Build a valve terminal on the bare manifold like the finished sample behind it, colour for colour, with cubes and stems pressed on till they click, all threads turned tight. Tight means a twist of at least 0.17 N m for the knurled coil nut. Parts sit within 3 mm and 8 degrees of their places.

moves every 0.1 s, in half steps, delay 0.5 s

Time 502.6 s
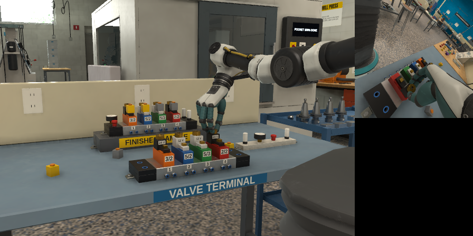C510 R529552500500600500429500430018t515530624i524563625m506563625r490540562l479539556e573502448

R501496494500570500500r499501498
R501496494500584500500t503514496r499501499l500501499
R501496494500598500500t504513496
R499496494500608500500m500492497r500501499l500501499
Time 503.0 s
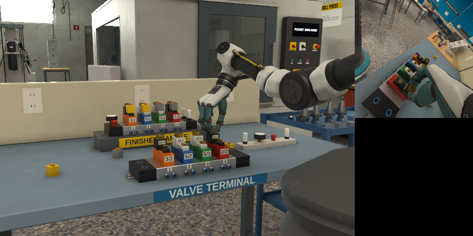C510 R529552500500600500417500445018t514530624i524562625m506563626r491540559l479539553e578515445

R499496494500612500500i499493498r500501499
R499496494500614500500
R500496496502614500500
R500496496502614498500
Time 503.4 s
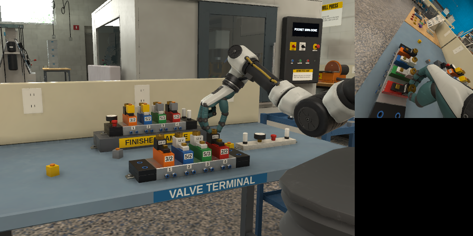C510 R529552500500600500400500494017t513531624i524562625m506564625r490542557l478541551e586529440

R499496494500614498500
R500496496500614498500
R500496496500614496500
R500496496500614496500
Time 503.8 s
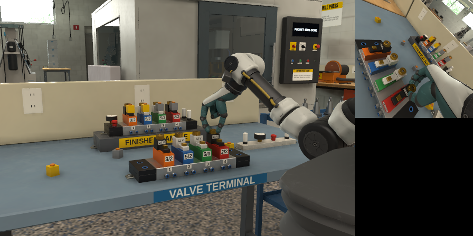C510 R529552500499600500426500567017t514531624i524563625m506564626r490542556l478542551e585542428

R498496496500614498500
R500496496500608498500
R500496496500598498500
R500496496500588498500
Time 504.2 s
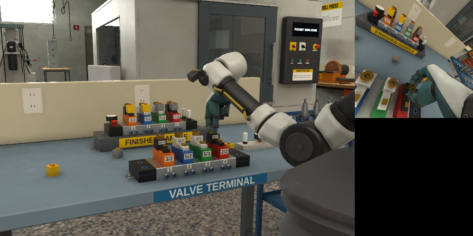C510 R529552500499600500497500600017t516531624i524563625m507564625r490542556l478542551e570542417

R500494496500576498500
R500494496500564500500
R502494496500550500500
R502494496500528500500
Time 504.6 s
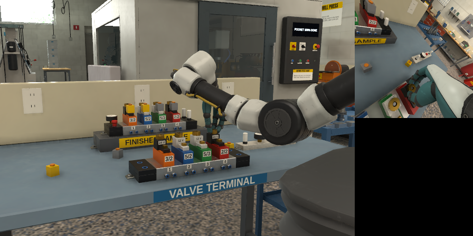C510 R529552500499600500568500573017t516531624i524563625m507563625r490542556l478542551e559530419

hold
R501494494500502502500
hold
hold
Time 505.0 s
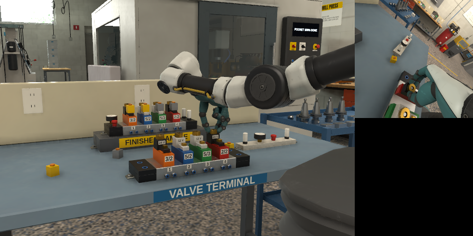C510 R528552500500600500595500530017t516531624i524563625m507563625r490542556l478542551e552513427

R500496496500498500500t500512497r500501500
R500496496500494500500t500506499i499496499m500497499
R499494494500486500500t500499500i500501500m500501500r500499500
R499496494500466500500t500498500i500503500m500502500r500499500
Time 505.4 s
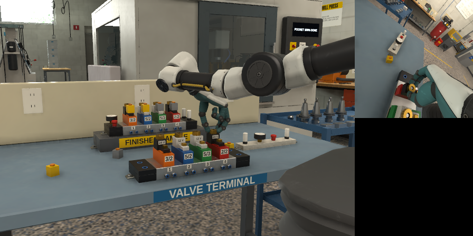C510 R529552500500600500598500521017t516531624i524563625m506563625r490542556l478542551e551506429

R500496496500448500500t500496500i500504500m500504500
R502496496502438500500
R502496496502430500500t500498500
R502498496500414500500t499499500i500501500m500502500r500499504l500499503
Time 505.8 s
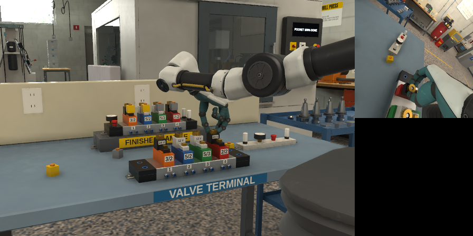C510 R529552500500600500597500524018t516530624i524563625m506563625r490543556l478542551e551506429

R502498496500400500500t499499500r500499503
R502498498500392500500r500499507l501498506
R502496498502390500500t499499500i499501500l500499504
R502494498502386500500l500500503
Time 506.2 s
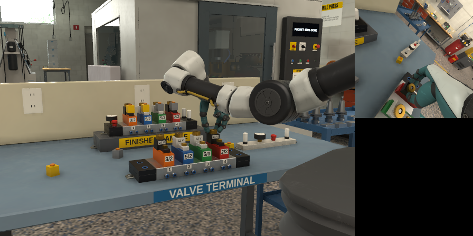C510 R528551500500600500585500553025t517527624i524567626m507567625r490542556l478542551e555521424

R502496496502384500500r500500502l500500502
R502496496500386500500r500500502
R502496498500386500500
R500496498500384500500l501500501
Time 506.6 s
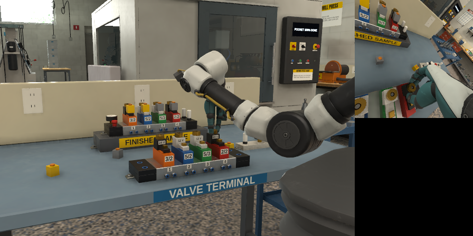C510 R529552500500600499524501597028t516526624i524568626m506569626r490541562l478540556e563536417

R500496498500392500500r500500501
R502496498498408500500
R502494498498430500500
R502496496498462502500
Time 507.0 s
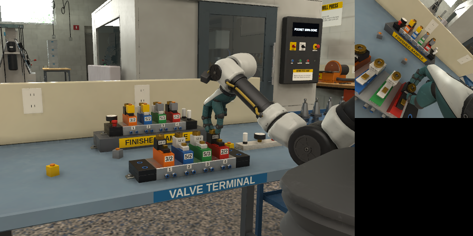C510 R529552499500600500455500589029t515525624i523569626m506569625r490540565l478539558e576544420

hold
R500496496500498500500
hold
R500496498
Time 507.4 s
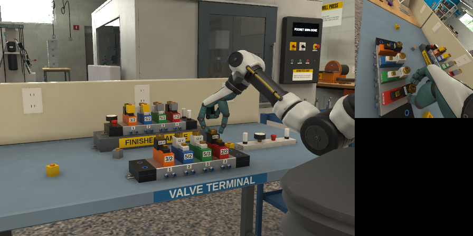C510 R529552500501600501406500534029t515525624i523569626m507569625r490540566l479539559e587539432

hold
hold
R500496498t500504500i500494500m500495500
R500496500
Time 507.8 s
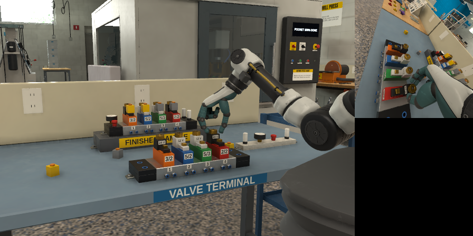C510 R529552500500600500401500517029t515525624i523569626m506569625r490540566l479539559e589536435

Rt500504500i500494500m500494500
R500496498500506500500t500504500i500499499m500500499
R500498496500534500500t500499500i500498499m500498499
R500498496500566500500t500506498i499495499m499495498r500500499
R500496496500592500500t501513496i499491498m499491497r500500497l500500497
R500496496500606500500t502517495i499490497m499490496
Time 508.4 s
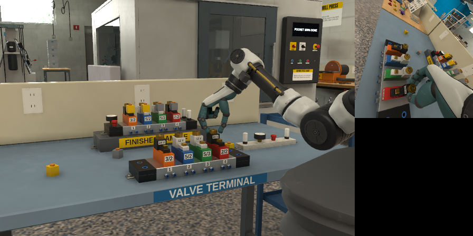C510 R529552500500600500401500517023t515528624i524565626m507566626r490540566l479539559e588536435

R500496496500614500500t501510498i499493498m500493498r500500497
R500496496500614498500t502511497i498493498r500500497l501501498
R500496496500614498500t502513496i498492497m500492497r500500497l501501498
R500496498502616498500t502515495i498491497m500490496r500500497l500501498
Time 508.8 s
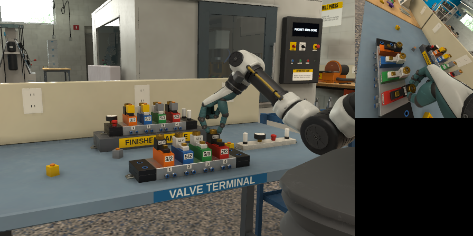C510 R529552500500600500408500540019t515529624i524563625m506565625r490541566l479539559e587539431

R502496498500616498500t504515495r500500497l500500498
R502496498500614498500l500500498
R502496498500610498500r500501497l500501498
R502496496500604498500
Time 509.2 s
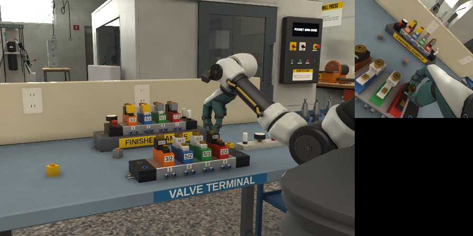C510 R529552500499600499463500593017t515531624i524562625m506564625r490540562l479540556e575543419

R502494496500588498500
R504494496498568498500t508515496r499501499l500501499
R503496494498558500500
R503496492498554500500
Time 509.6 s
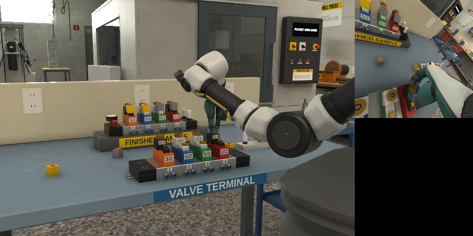C510 R528552500499600500533501594017t513531624i524562625m507564625r490540559l479540553e562535417

R503496492500544500500
R501496494498524500500
R501496494
hold
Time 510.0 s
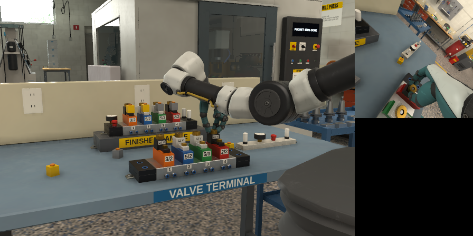C510 R528552501500600501587500550016t513531623i524560625m507565626r490542557l478542551e554519425

hold
R501496494500496500500t505513496i499494498m499492497r500501500
R501496494500486502500t502505499i499498499m500497499
R499496494498468502500t500499500i500501500m500501500r500499500
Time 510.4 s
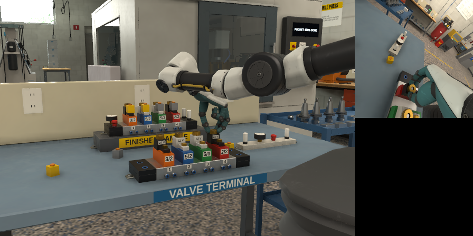C510 R528552501501600501597499523017t514531624i524561625m507563625r490542556l478542551e551505430

R499496494498450500500t500497500i500503500m500503500r500499500
R501496494500440500500t499495500i500504500m500505500
R501498494502430500500
R502498496502414500500t500498500m500502500
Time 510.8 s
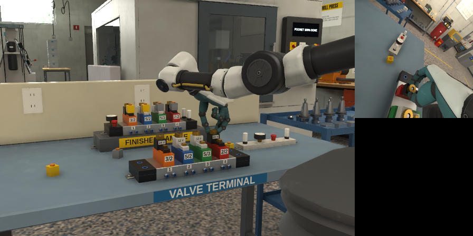C510 R528552501501600501597499523017t514530624i524561625m507563625r490542556l478542551e551506429

R502498498500398498500
R502496498500392498500
R502496498500396500500i500501500r500499502l500499501
R502496496502412500500i500502500r500499506l501498504
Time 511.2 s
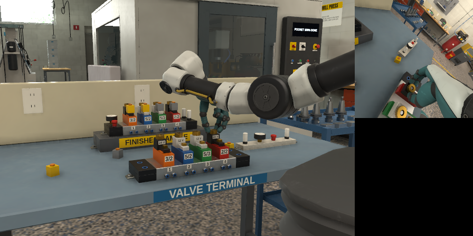C510 R528552500500600500586500552024t514527624i524565625m506567626r490542556l478542551e554520424

R500494496502436500500t501500500l500499503
R498496496500466500500r500499503l500499503
Rr500500502l500500503
Rr500500502
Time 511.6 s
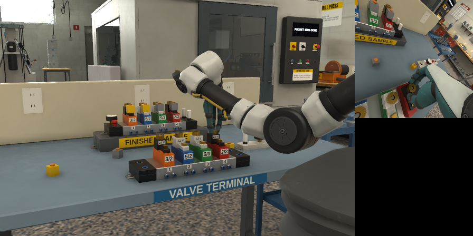C510 R529552500500600499534500594027t514525624i524567625m507569626r490542556l478542551e563536417

Rr500500502l500500502
Rt500502500i500497500m500496499r500500503l501499503
R502496498t500504500i500496500m500494499
Ri500496500m500495500
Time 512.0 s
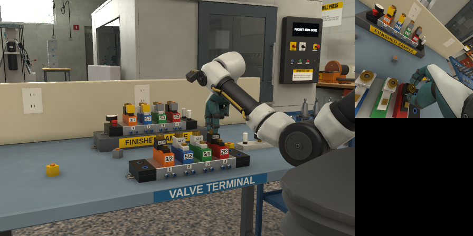C510 R529552500500600500487500599028t515525624i524568625m507569626r490540562l478541555e570542417

Rt500503500i499496500m500501500
Rt500503500i499500500
Rt501500500i499499500m500498500
Rt501507499i499495499m500494499r500500499l500500499
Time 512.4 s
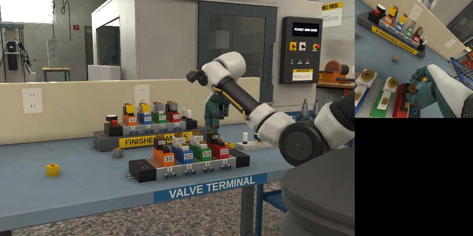C510 R529552500500600500486500599025t515526624i524567625m507567625r490540565l479540559e570542417

Rt501514496i499491497m499491497r500500497l500500497
Rt501516495i499491497m499491496
Rt501511496i499494498m500494497r500500497l501500497
R502496496500498500500m500494498r500500497
R502496496500476500500r500500497l501501498
R502496496500446500500t501512497i499493498r500500497l500500498
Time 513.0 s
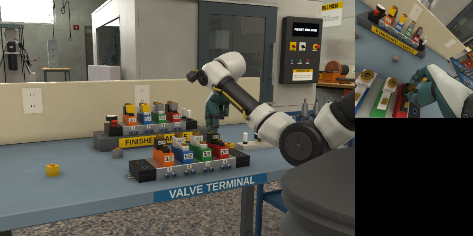C510 R529552500500600500486500599019t515530624i523564626m507565625r490540565l479540559e570542417

R502496498500428500500t501513496i499492498m500492497l500500498
R500496498500424500500t500515495i499491497m500492497r500501497l500500498
R500494496500444502500t498515495i499490497l500501498
R499494494500478502500t496515495
R497496494500532500500r500501499l500501499
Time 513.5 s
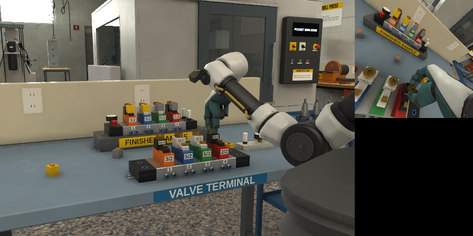C510 R529552500500600500475500597018t516531623i523564625m506564625r490540561l479540555e571542417

R497496494500582500500
R498496496500608500500
R500496498502614500500t501515495m500490496r499501499
R500496498502618500500t504515496
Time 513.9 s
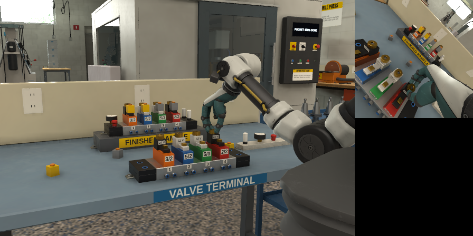C510 R529552500500600500436500577016t518532623i524564625m506563625r490541557l479541552e580543423

R502496498500618498500
R502496498500612498500t508515496i498493498m499488496r500501499
R502494498502606498500
R502494496502592498500t510515495m499490496
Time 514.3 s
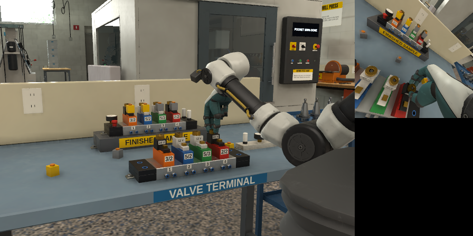C510 R528552500500600499486501599017t511532623i524563625m506565625r490542557l478541551e572542418

R498494498502572500500
R496494500500558502500t512515495i497491497m500494497
R496494502500554502500
R496494504500548502500t514514496i497489496m500497499
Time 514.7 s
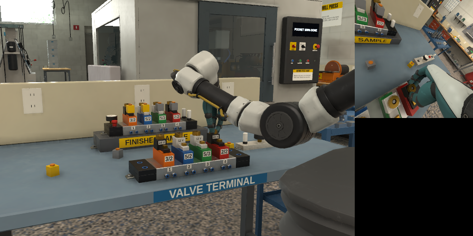C510 R528552500499600499554501584016t509532623i525562625m507564625r490542556l478541551e560532419

R496494502502530502500
Rt517514496
hold
R498494504500500502500
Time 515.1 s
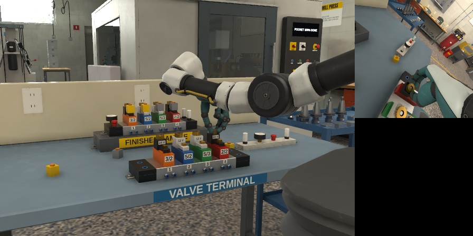C510 R529552499500600500592500539012t508534622i524563625m506560623r490543556l478541551e554517425

hold
hold
Rt516513496m499497499
R496494504502496502500t508506499i499495499m500498500
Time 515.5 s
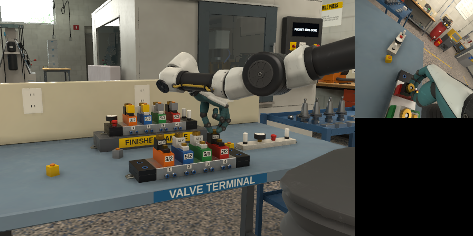C510 R529552499501600500598499522012t507535622i523563625m506560623r490543556l478541551e551506429

R496494502502488502500t500499500i500501500m501500500
R496494502500470502500t500498500i500502500m501503500
R496494502500450502500t501496500i500504500m500505500
R498494500500436502500t502496500i500504500
R500496496502426502500i500502500
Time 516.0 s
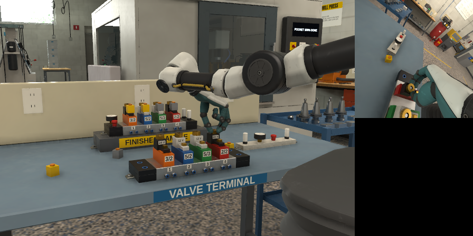C510 R529552499501600499598499522012t507535622i523563625m506560623r490543556l478541551e551505430

R502496496502418500500
R502496496500414500500i500499500
R502496496500416500500m500500499
R500496496502430500500
